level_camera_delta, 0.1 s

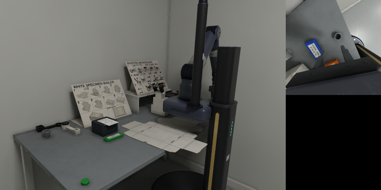R 605 399 1580, 4 100 2, 56 0 -83, 50. Base. Camera 1265, 0 22 97, 100 -2 0

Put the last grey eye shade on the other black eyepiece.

R529527492498503503500 B500500500
